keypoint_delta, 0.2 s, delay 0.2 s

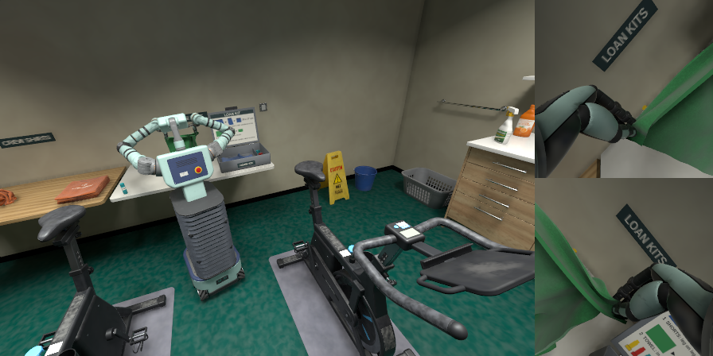R -668 489 1915, -12 96 24, -43 -27 86, 0, tips 11 32 104, 18 44 105, 2 45 107. L -898 488 1843, -6 96 26, 24 27 -93, 0, tips 11 -31 105, 18 -41 105, 2 -42 106. Base. Camera 822, -4 46 89, 100 8 0

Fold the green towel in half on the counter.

R497461520490491530495490521t507534481i498480489m502484491 L494461519492494526492490525t507463480i496523487m502512492 B500500500
